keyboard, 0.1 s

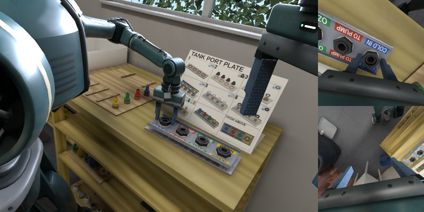R 148 116 193, 0 100 0, -21 0 98, 110. L 83 431 723, 1 100 0, -92 0 39, 55. Base. Camera 1341, 6 46 88, 99 -13 0

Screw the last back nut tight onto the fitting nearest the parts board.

L> q11
